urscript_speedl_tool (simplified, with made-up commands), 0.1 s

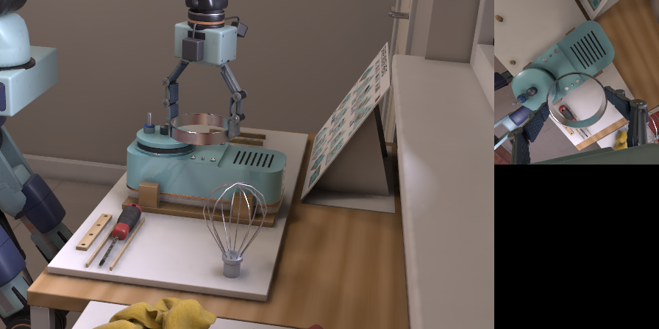R -53 449 1374, 1 100 0, 87 -1 -49, 119. Base. Camera 1366, 2 35 93, 100 -6 0

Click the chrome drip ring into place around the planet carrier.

speedl(in_tool([0.070, -0.198, -0.061, -0.02, -0.01, -0.04]), a=5)
rq_move(55)
set_base([0.000, 0.000, 0.00])
